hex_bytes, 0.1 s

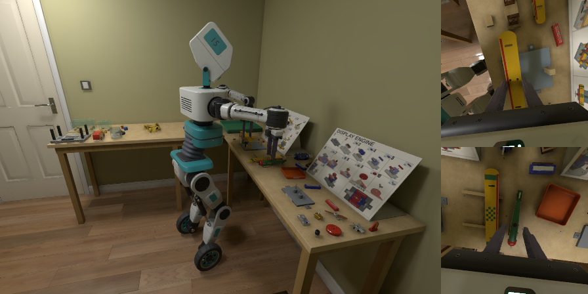R 316 485 1125, 0 100 0, 22 0 -98, 48. L 206 469 1444, 0 100 1, 99 0 15, 41. Base. Camera 563, 1 36 93, 100 -2 0

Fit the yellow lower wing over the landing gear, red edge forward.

8008008008008008009FF7EC7F783C7F37F27C6BD6800800800
